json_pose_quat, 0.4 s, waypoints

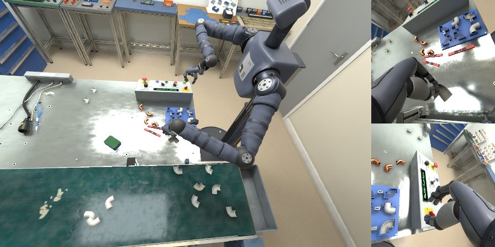R 399 -105 276, -1 1 -100, 91 -43 -1, 31, tips 15 24 125, 24 70 126, 7 70 125, -10 40 66, -21 40 59. L 490 320 222, -8 19 -98, -42 88 20, 0, tips 15 -39 124, 16 -53 125, 7 -44 71, -10 -41 63, -22 -39 57. Base. Camera 507 752 1011, -9 -56 -83, -99 -2 13
{"right": {"position": [0.399, -0.105, 0.276], "rotation": [0.008, -0.844, -0.536, -0.001], "gripper": 0.031, "thumb": [0.015, 0.024, 0.125], "index": [0.024, 0.070, 0.126], "middle": [0.007, 0.070, 0.125], "ring": [-0.010, 0.040, 0.066], "little": [-0.021, 0.040, 0.059]}, "left": {"position": [0.490, 0.320, 0.222], "rotation": [0.017, 0.220, -0.970, -0.099], "gripper": 0.000, "thumb": [0.015, -0.039, 0.124], "index": [0.016, -0.053, 0.125], "middle": [0.007, -0.044, 0.071], "ring": [-0.010, -0.041, 0.063], "little": [-0.022, -0.039, 0.057]}, "base": [0.000, 0.000, 0.000]}

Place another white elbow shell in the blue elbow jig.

{"right": {"index": [0.024, 0.070, 0.125], "little": [-0.022, 0.040, 0.059]}, "left": {"position": [0.498, 0.198, 0.221], "rotation": [0.011, 0.131, -0.987, -0.089], "thumb": [0.015, -0.041, 0.124], "index": [0.017, -0.051, 0.125], "little": [-0.021, -0.039, 0.058]}}
